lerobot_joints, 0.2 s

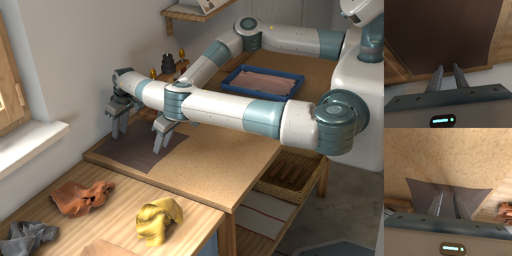R joints 98 -9 -112 73 -100 69 -89, 694 159 21, 41 -3 -91, 6 100 0, 35. L joints 91 9 -106 36 96 -65 25, 895 147 18, 31 -2 -95, 7 100 0, 33. Torso joints 600. Base. Camera -194 1256 990, 47 -70 -54, -85 -52 -7
{"right_j1.pos": 98.5, "right_j2.pos": -9.3, "right_j3.pos": -112.1, "right_j4.pos": 72.9, "right_j5.pos": -100.2, "right_j6.pos": 68.9, "right_j7.pos": -89.4, "right_grip.pos": 27, "left_j1.pos": 90.8, "left_j2.pos": 8.6, "left_j3.pos": -106.2, "left_j4.pos": 36.4, "left_j5.pos": 95.9, "left_j6.pos": -64.6, "left_j7.pos": 25.1, "left_grip.pos": 26, "t1.pos": 600.4, "forward.pos": 0.0, "left.pos": 0.0, "turn_left.pos": 0.0}

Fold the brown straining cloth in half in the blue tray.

{"right_j1.pos": 98.1, "right_j2.pos": -9.4, "right_j3.pos": -112.3, "right_j4.pos": 72.6, "right_j5.pos": -100.5, "right_j6.pos": 68.7, "right_j7.pos": -89.3, "right_grip.pos": 27, "left_j1.pos": 90.5, "left_j2.pos": 8.5, "left_j3.pos": -106.2, "left_j4.pos": 36.1, "left_j5.pos": 95.9, "left_j6.pos": -64.4, "left_j7.pos": 24.9, "left_grip.pos": 26, "t1.pos": 600.4, "forward.pos": 0.1, "left.pos": -0.1, "turn_left.pos": 0.0}
